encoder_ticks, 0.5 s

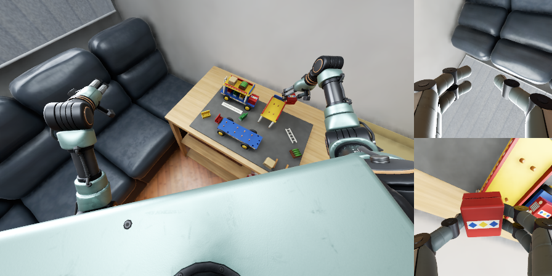R joints 26 45 70 41 -87 -90, 556 -578 941, 24 -6 -97, 25 97 0, 43, tips 0 -30 144, 12 30 146, -12 30 146. L joints 10 15 129 -1 -76 -44, 594 313 1130, 89 17 -43, -37 82 -44, 31, tips 0 24 145, 12 -24 147, -12 -23 146. Torso joints 770. Base. Camera 116 -14 1511, 45 -9 -89, -21 -98 0
2347,2563,2840,2511,1062,1020,43,0,-30,144,12,30,146,-12,30,146,2160,2215,3518,2037,1185,1548,31,0,24,145,12,-24,147,-12,-23,146,770,0,0,2048

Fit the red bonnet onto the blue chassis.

2337,2573,2847,2524,1068,1024,28,0,8,126,12,-2,135,-12,-1,136,2157,2207,3530,2030,1178,1543,30,0,24,146,12,-24,148,-12,-23,146,770,80,79,2049
